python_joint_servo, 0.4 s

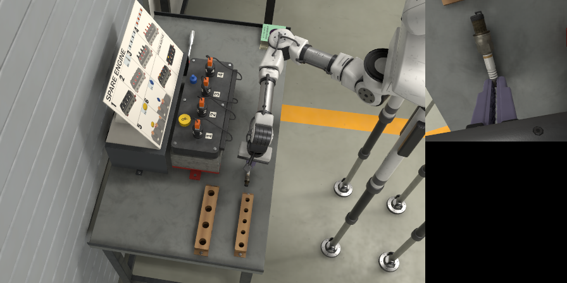R joints 27 81 -101 124 70 -86 3, 576 236 26, 11 2 -99, 99 11 11, 4. Torso joints 643. Base. Camera 463 1059 1681, 14 -46 -87, -96 -29 0
arm.servo_j([0.463, 1.418, -1.761, 2.164, 1.227, -1.501, 0.051])
arm.gripper.move(0.004)
torso.move(0.643)
base.move(0.000, 0.000, 0.000)

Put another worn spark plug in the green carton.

arm.servo_j([0.463, 1.432, -1.740, 2.175, 1.253, -1.513, 0.057])
arm.gripper.move(0.000)
